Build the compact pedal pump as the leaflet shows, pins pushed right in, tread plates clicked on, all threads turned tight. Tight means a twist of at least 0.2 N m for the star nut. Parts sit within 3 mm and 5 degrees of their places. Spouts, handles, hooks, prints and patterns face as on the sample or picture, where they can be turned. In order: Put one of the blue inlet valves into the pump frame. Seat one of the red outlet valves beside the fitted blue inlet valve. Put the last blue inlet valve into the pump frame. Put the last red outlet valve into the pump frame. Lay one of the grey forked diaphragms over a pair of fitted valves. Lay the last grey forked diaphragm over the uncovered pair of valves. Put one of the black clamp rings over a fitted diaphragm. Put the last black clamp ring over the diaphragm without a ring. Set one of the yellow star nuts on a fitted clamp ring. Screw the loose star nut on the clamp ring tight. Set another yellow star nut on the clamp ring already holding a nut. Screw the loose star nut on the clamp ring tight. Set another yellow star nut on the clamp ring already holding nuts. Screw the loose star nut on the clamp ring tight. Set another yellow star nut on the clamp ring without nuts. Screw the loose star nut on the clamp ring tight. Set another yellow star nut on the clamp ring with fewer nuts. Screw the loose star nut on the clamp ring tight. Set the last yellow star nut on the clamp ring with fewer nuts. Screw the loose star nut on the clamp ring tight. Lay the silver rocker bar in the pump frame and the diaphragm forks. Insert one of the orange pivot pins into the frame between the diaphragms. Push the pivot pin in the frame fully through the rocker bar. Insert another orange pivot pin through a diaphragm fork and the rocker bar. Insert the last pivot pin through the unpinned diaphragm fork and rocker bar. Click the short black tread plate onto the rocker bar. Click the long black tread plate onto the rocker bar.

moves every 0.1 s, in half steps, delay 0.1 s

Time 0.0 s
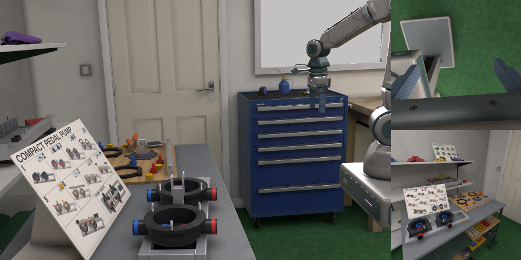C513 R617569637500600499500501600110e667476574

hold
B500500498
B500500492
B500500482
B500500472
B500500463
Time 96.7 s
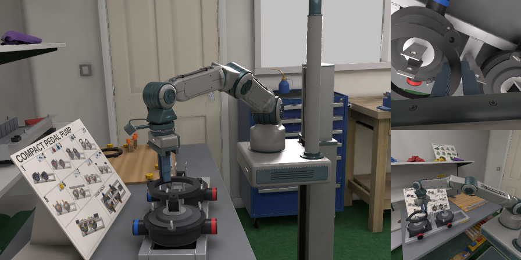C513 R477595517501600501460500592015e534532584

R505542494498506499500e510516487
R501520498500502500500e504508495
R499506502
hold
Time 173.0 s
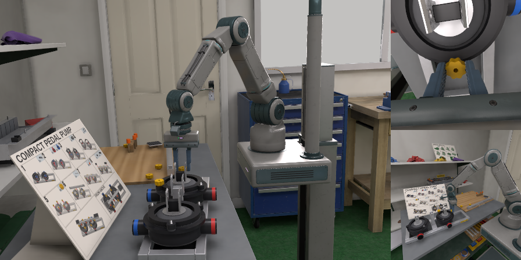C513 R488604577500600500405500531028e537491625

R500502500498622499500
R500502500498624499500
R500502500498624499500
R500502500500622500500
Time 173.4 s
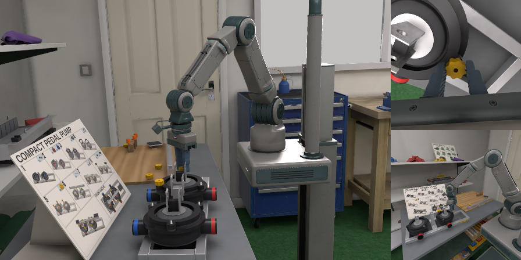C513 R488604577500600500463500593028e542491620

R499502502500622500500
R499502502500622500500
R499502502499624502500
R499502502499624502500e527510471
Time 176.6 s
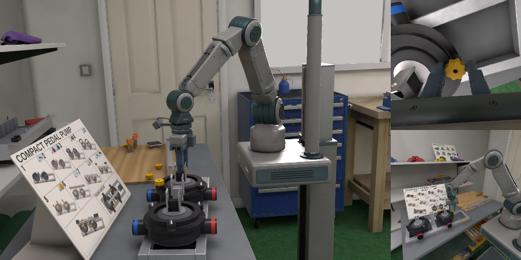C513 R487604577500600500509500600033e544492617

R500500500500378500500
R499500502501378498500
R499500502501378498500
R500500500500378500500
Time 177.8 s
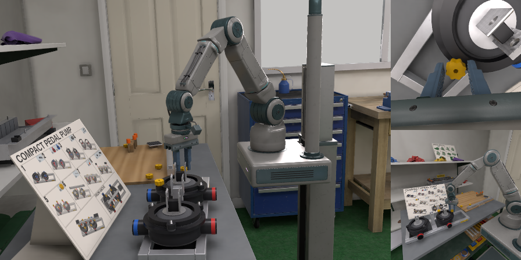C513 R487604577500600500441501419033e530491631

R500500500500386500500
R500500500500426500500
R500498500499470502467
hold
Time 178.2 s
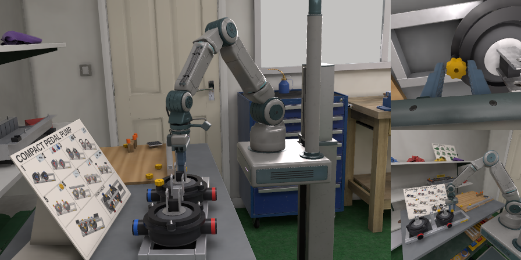C513 R487604576500600500492500400029e527492634

hold
hold
R502500501500510500500
R502500501500550500500e515496487
R502500501498594499500
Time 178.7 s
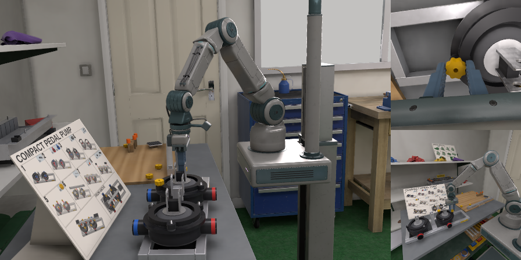C513 R487604576500600500487500401029e528492633

R502500501498616499500
R503500500498622499500
R503500500498622499500
R501500498498622499500
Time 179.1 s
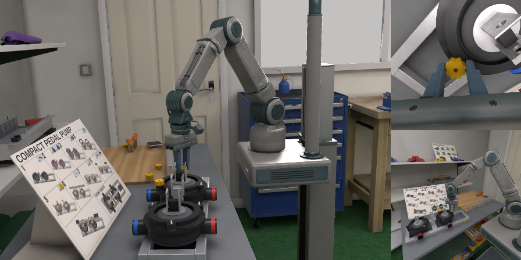C513 R487604577500600500419500442029e532491629

R501500498498622499500
R501500498499622502500e527498475
R500500497499622502500
R500500497497622500500
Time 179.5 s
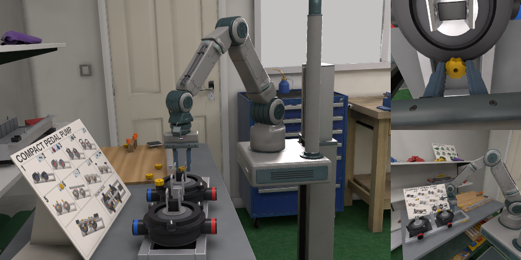C513 R488604577500600501403500524029e537491624

R498500499497622500500
R498500499499622502500
R498500499499622502500
R498500499499622502500e526504472
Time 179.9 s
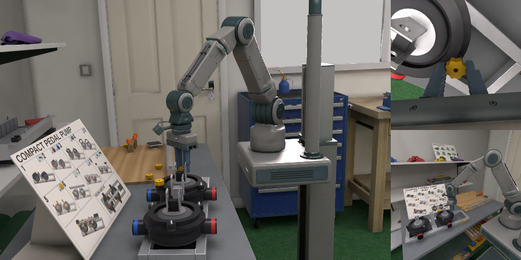C513 R488604577500600501455500589029e542491620

R497500500499622502500
R497500500499622502500
R499500502500622500500
R499500502500622500500
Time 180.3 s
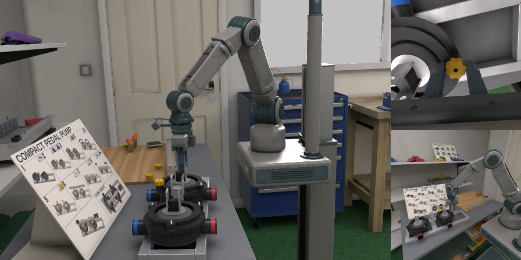C513 R488604576501600500539499592029e546492614

R499500502499622502500
R500500503500622500500e529512469
R500500503500622500500
R500500503502620501500
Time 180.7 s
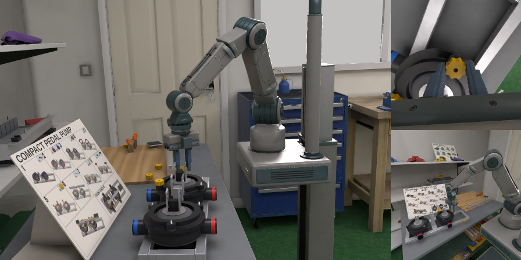C513 R487604576501600500596499530029e552495608

R502500504500620500500
R502500504500622500500
R502500504502622501500
R504500505502614501500
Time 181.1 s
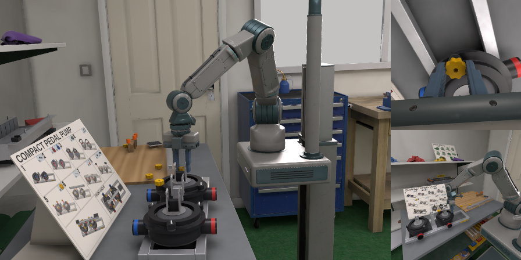C513 R487604576500600500585500447029e557498602

R505500504500574500500
R505500504501530498500
hold
hold
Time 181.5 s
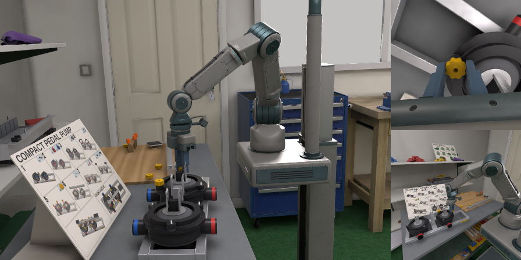C513 R487604576500600500554500416029e559500600

R505500504501498498510
R505500504501498498504
hold
hold
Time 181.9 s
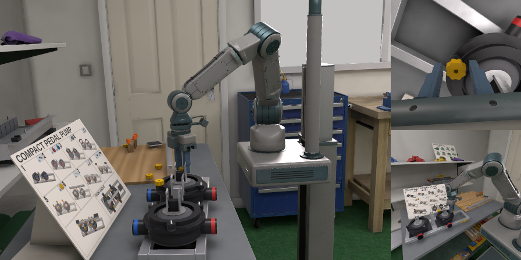C513 R487604577500600500554500416033e559500600

R500500500500492500500
R500500500500452500500
R500500500500408500500
R499500502500384500500e478482529
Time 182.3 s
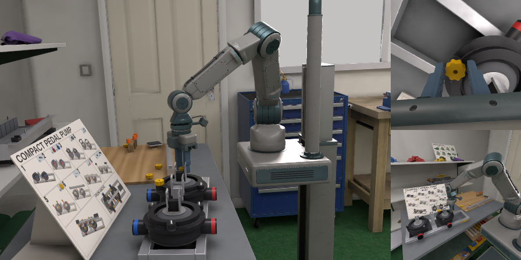C513 R488604576500600500571500430033e557498602

R499500502500378500500
R500500500500378500500
R500498500500378500500
R500498500500378500500
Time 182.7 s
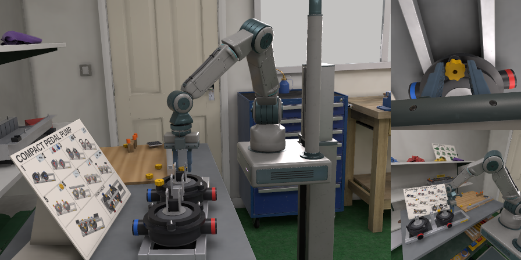C513 R487604577500600500600500508033e552494609

R500500500500378500500
R499500502500378500500
R499500502500380500500
R500498500500380500500
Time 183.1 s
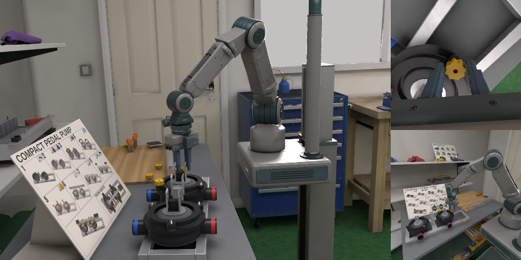C513 R487604577500600500558500581033e546492615

R500500500500378500500
R500500500500378500500e480496520
R499500502500378500500
R500500500500378500500
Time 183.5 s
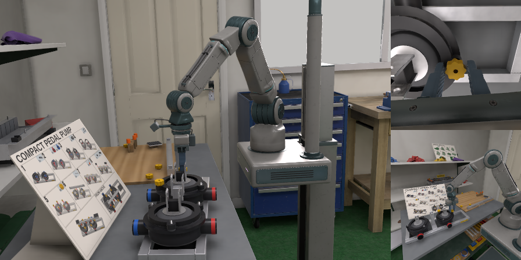C513 R487604577500600500476500597033e542491619

R500500500500378500500
R500500500502380501500
R500500500502380501500
R500500500500378500500
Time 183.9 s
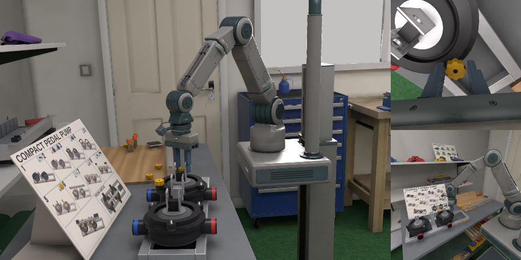C513 R487604577500600500411500545033e537491624

R499500502500378500500
R499500502502378501500
R500500500502378501500e482502517
R500500500500378500500
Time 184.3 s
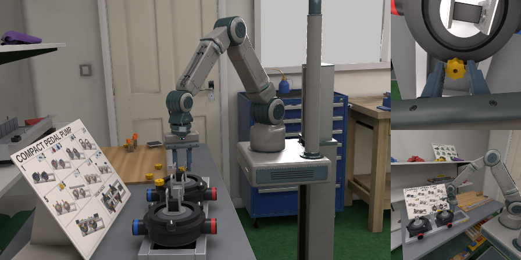C513 R487604577500600500408500461033e532491629

R500500500500380500500
R499500502500380500500
R500500500502386501500
R500500500500426500500
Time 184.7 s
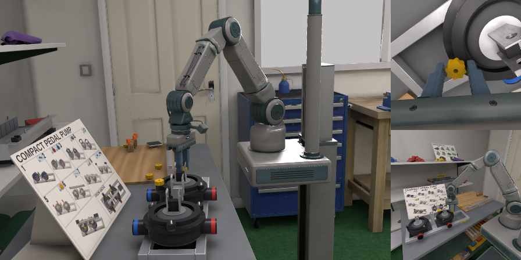C513 R487604577500600500469500405033e528492633

R502500501500470500467
hold
hold
hold
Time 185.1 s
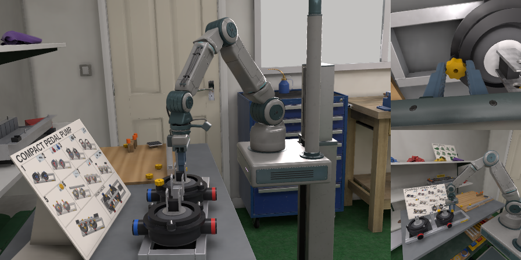C513 R487605576500600500492500400028e527492634

R502498501500508500500
R502500501500548500500
R502500501500592500500
R502500501500618500500
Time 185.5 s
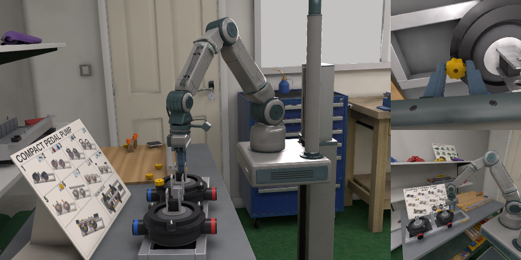C513 R487605577500600500471500404028e529492632

R502500501498624499500
R500500500498622499500e528496473
R500500500498622499500
R501500498498622499500
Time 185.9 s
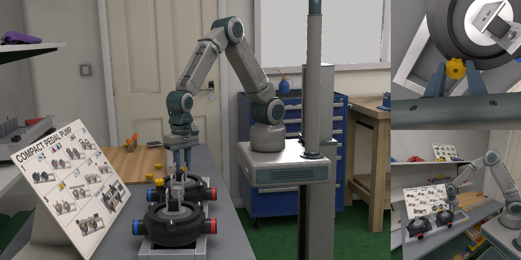C513 R487605577500600500408500460028e534491627

R501500498500622500500
R501500498500622500500
R500500500500622500500
R498500499498622499500
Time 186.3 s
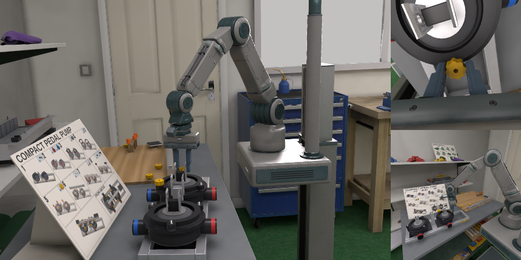C513 R488605577500600501410500544028e538491623

R498500499497622500500
R498500499499622502500
R498500499500622500500
R498500499500622500500e526506472
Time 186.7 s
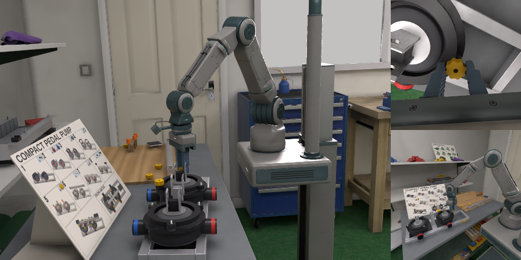C513 R488605577500600501476499597028e542491618

R499500502499622502500
R499500502499622502500
R499500502499622502500
R499500502499622502500
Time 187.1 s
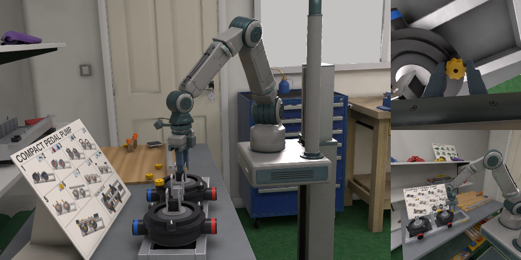C513 R488604576500600501558499581028e548493613

R500500503499622502500
R500500503499620502500e529512469
R500500503500620500500
R500500503500622500500
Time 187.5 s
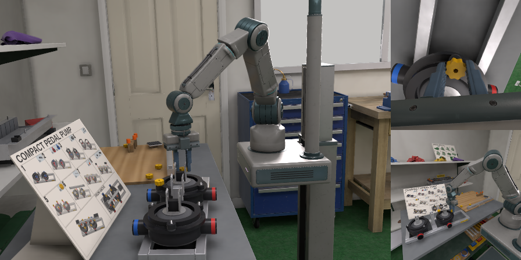C513 R487604576501600500600499509028e553495607

R502500504500622500500
R503500502502622501500
R503500502502614501500
R503500502500574500500
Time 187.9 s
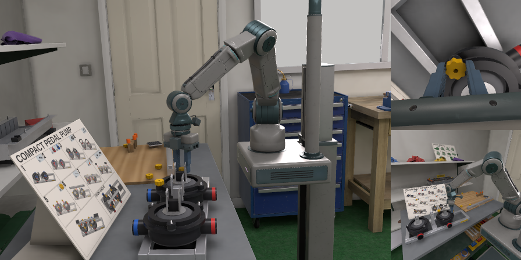C513 R487604576500600500571500430028e558499601

R503500502500530500500
hold
hold
R503500502502498501510
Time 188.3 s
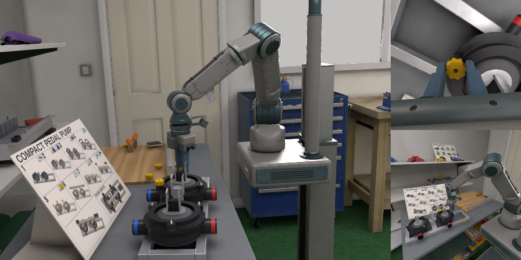C513 R487604576500600500553500415028e559500599

R503500502500498500505
hold
hold
R500500500502492501500
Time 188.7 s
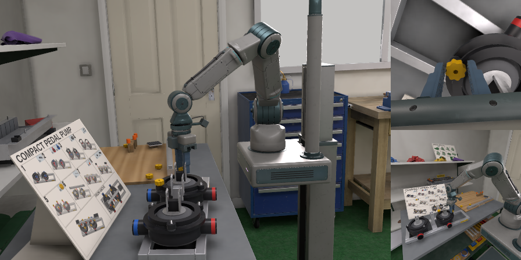C513 R487604577500600500554500416033e559500600

R502500501502452501500
R502500501500408500500e483486522
R499500502500382500500
R498500499500378500500
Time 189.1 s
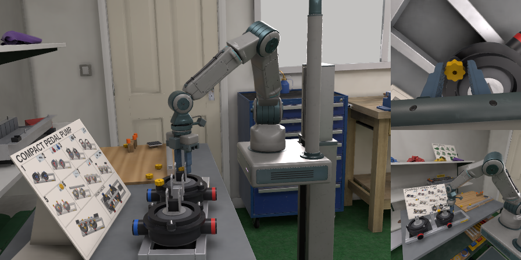C513 R488605577500600500584500446033e556497603

R498498499500378500500
R499498502500378500500
R500498503500378500500
R500498500500378500500
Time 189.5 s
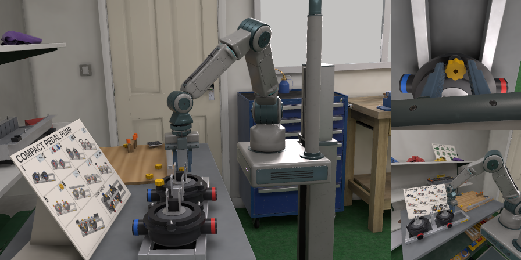C513 R487604577500600500596500529033e550494610

R500500500500380500500
R500500500500380500500
R500500500500378500500
R500500500500378500500
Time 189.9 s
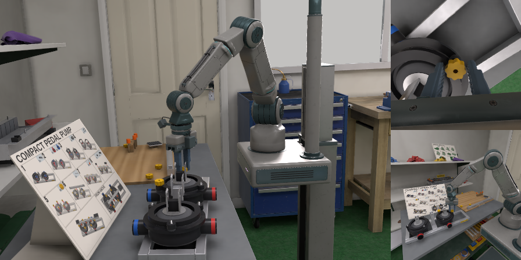C513 R488604577500600500540500592033e545492616

R500498500500378500500e481496518
R499498502502378501500
R500500500502378501500
R500500500500380500500
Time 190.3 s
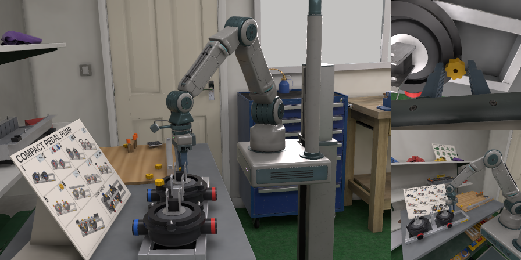C513 R487604577500600500456500590033e541491620

R499500502500380500500
R499500502500378500500
R500500500502378501500
R500500500502378501500
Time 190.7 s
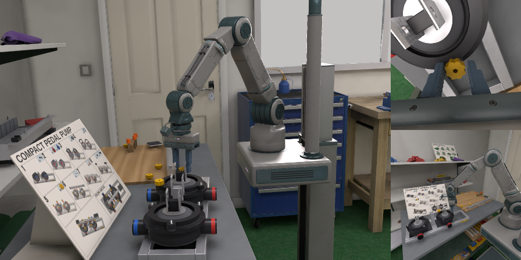C513 R487604577500600500403500525033e536491625

R500500500500378500500
R500500500501378498500
R499500502500380500500
R500500500500380500500e483502519
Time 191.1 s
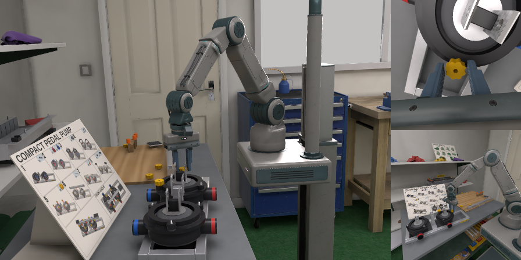C513 R487604576500600500419501442033e531491630

R502498501500378500500
R500498500502386501500
R499500502500426500500
R500500500500470500467
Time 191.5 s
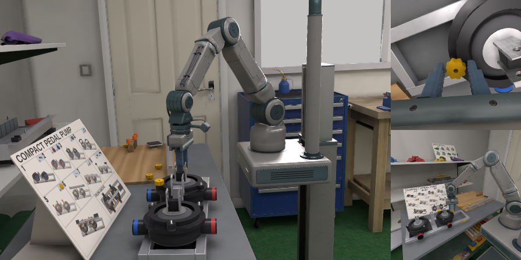C513 R487604577500600501486501401033e527492634

R500500500
hold
hold
R502500501500510500500
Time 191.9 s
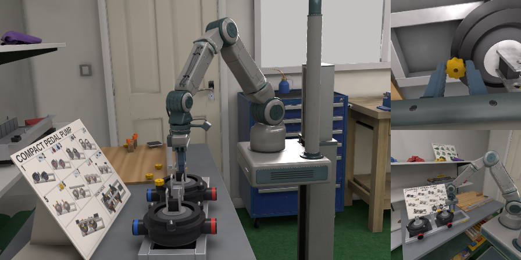C513 R487604577500600500492500400028e527492634

R502500501500548500500
R502500501500592500500
R502500501500616500500
R500500500500622500500
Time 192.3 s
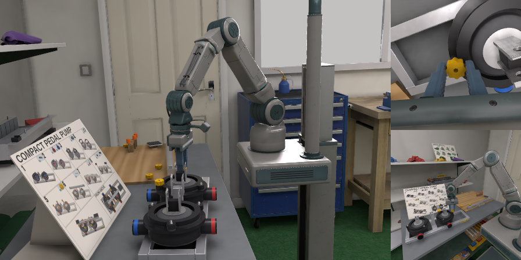C513 R487604577500600500451500413028e530491631

R500500500500622500500
R501500498500622500500
R501500498500622500500
R501500498499622502500e527498475
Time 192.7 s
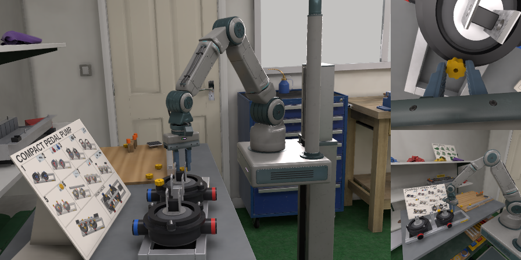C513 R487604577500600501402500481028e534491627

R500502500499622502500
R498502499499622502500
R498502499499622502500
R498502499499622502500
